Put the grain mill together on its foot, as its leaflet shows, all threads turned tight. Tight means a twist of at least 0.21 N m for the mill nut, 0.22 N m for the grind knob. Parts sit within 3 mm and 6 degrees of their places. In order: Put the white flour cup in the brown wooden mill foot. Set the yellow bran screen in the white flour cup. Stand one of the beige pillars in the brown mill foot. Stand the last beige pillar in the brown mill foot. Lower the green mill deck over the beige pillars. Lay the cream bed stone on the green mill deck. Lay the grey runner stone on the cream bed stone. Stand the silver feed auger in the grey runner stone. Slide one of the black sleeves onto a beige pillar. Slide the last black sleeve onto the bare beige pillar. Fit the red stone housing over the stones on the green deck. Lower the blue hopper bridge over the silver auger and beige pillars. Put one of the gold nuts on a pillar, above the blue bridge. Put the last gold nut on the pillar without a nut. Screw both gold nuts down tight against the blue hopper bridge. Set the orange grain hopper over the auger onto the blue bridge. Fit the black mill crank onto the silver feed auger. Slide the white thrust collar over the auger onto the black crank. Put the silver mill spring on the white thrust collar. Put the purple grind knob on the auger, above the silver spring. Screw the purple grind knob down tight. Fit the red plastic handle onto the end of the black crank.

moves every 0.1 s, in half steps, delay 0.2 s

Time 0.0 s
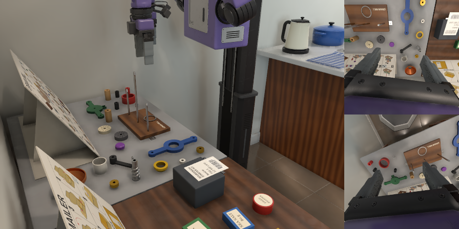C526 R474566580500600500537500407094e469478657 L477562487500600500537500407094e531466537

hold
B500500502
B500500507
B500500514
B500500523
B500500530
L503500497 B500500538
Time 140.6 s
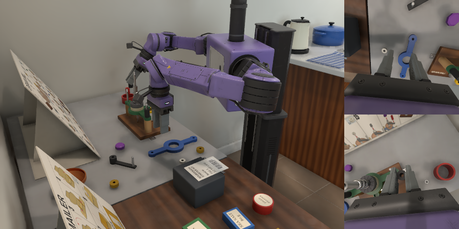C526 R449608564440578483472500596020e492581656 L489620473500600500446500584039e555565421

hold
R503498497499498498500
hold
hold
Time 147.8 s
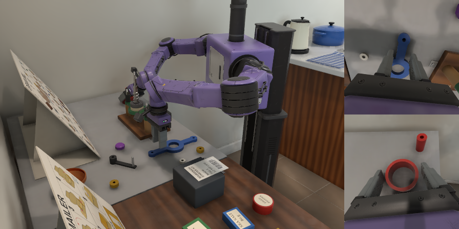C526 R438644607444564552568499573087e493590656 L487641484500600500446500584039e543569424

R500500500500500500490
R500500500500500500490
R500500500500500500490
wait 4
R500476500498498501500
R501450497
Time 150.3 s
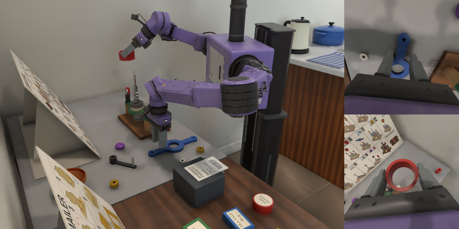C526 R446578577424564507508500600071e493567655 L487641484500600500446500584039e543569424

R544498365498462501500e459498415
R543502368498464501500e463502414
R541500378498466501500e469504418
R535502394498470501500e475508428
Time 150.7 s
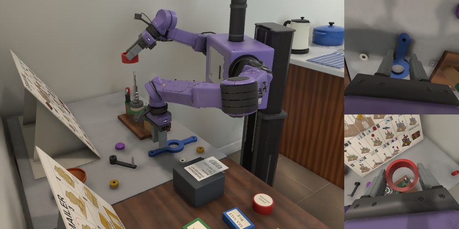C526 R453576555424564490487500599071e485565642 L487641484500600500446500584039e543568424

R526512424498478501500e483512446
R517522453e488518468
R508522479500494500500
hold
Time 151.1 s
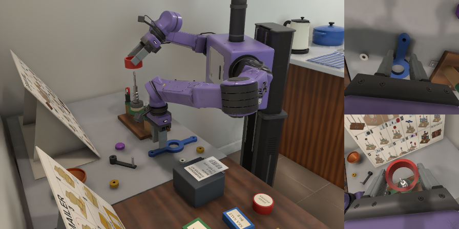C526 R458576538427564478471500596071e481565629 L487641483500600500446500584039e543569424

hold
hold
hold
R500524500
R498552501
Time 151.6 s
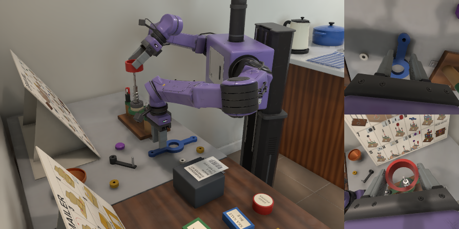C526 R459579536427564477469500595071e480567627 L487641484500600500446500584039e543569424

R498582501e495550509
R498598501e495564509
R498606501e497568508
R497608499e499568509 Le500498500
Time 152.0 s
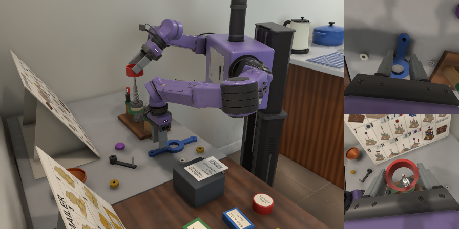C526 R459585536427564477470500595071e480571628 L487641483500600500446500584039e543569424

R499602498e501560513
R499592498e503552507
R500574500e504542509
R500554500
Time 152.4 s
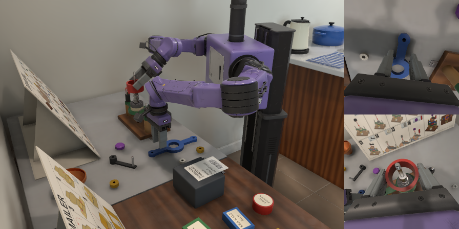C526 R458603536427564477470500595071e479582629 L487641483500600500446500584039e543569424

R501534502
hold
hold
hold
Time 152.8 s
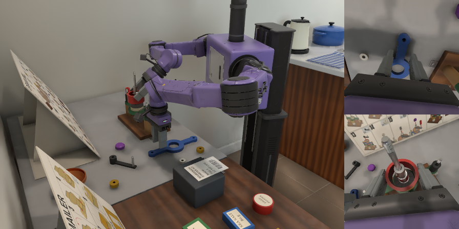C526 R458614536427564477470500595071e480588630 L487641484500600500446500584039e543568424

hold
R502500499
R502502499
R502506499
R502508499498500501500
hold
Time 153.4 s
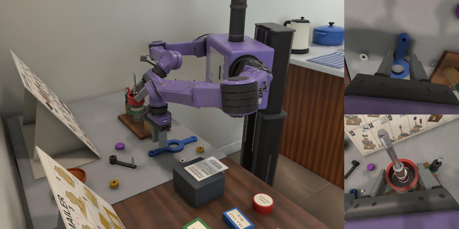C526 R458615536427564477470500595071e480588630 L487641484500600500446500584039e543568424

hold
R501500502
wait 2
R500516500 L500520500
R498532501503500501500e503520501 L500538500500502500500
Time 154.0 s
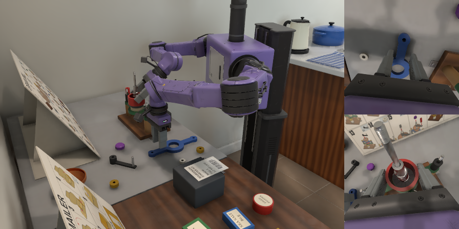C526 R458616536427564476470501595071e480589631 L487641484500600500446500584039e543568424

R498540501 L502550499
R501536502502498499500 L502544499
R501522502 L502530499
hold
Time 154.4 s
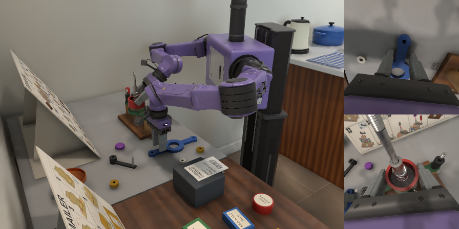C526 R458620536427564477470500595071e480591631 L487646483500600500447500585039e542570424

hold
L500500500500500500461
hold
hold
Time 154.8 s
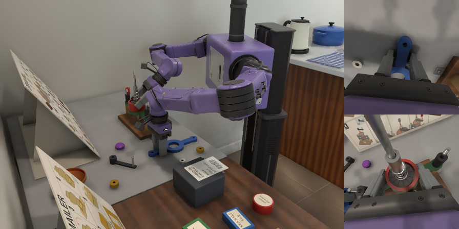C526 R458622536427564476469500595071e481592631 L487650483500600500447500585039e542571424

hold
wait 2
R500500500498500501511
R504498500 L500496500
R519490505 L500476500
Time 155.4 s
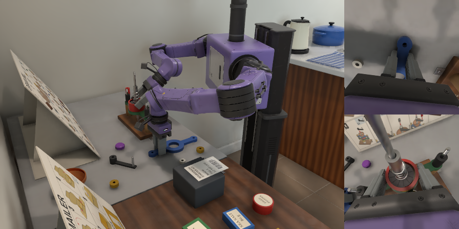C526 R458622536427564476469499595071e481592631 L487650483500600500447500585024e542571424

R540476513e499492503 L499450503502496499500
R569458523e497480499 L497416508502484499500
R586444533501502497500e494466501 L493390514502472499500
R573426547502504495500e498446510 L489374520500460500500
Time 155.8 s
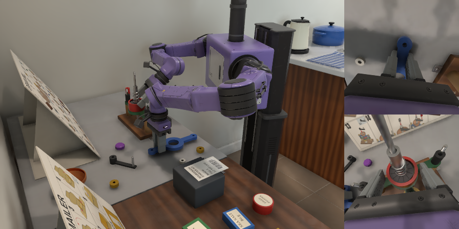C526 R462620537427564476469500595082e481591632 L487645483500600500446500584024e542570424

R541414561504506489500e504436535 L486368523499452498500
R488412568506508484500e516442556 L487366525499446498500
R446422571507510480500e523464568 L485366526499446498500
R412442575508510477500e529486572 L485366526501446497500
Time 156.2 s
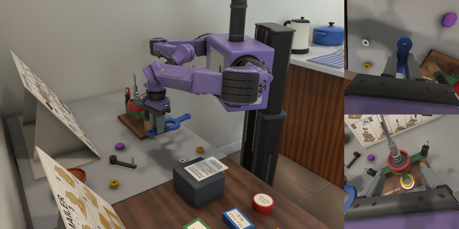C526 R472609545429566478470500596082e481584634 L485626486500600500429499570024e543562425

R396460577505510476500e532502569 L485368526501446497500
R389480581505510476500e532512558 L485366526502446499500
R387492581504512479500e528518549 L486368528500446500500
R391500580504510479500e522516536 L477374538500442500500
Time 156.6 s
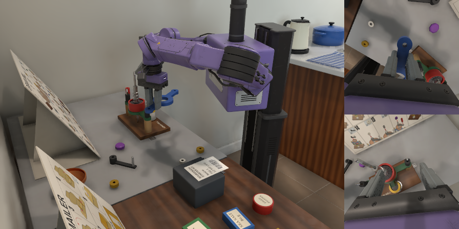C526 R459599557437576484476500597082e485580645 L483604490500600500411500545024e542550430

R395504576505510481500e515514524 L469390555499440498500
R409502566504508483500 L455422578502440499500
R425502554503508486500 L444456598500442500500
R453500533 L437482612500444500500e436452604
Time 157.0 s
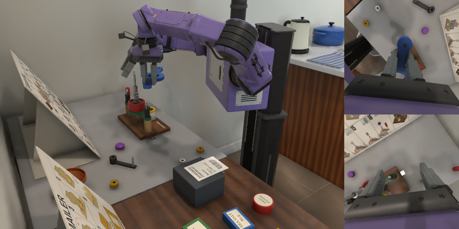C526 R441599570446584489481500598082e489583652 L479584497500600500401500513024e542537439

R479500516 L435500613500448500500
L445530595503458501500
L460564569503470503500
L477598538503482503500
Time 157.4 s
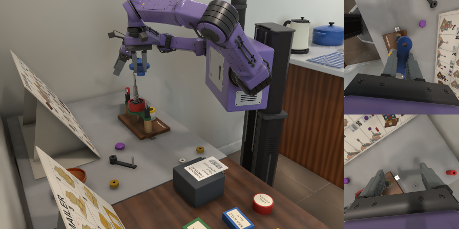C526 R433599576451587491484501599082e490583653 L469580515501600499402501481024e532528457

L489616516
L497620503e468538486
R500498500 L500608500
L503588501
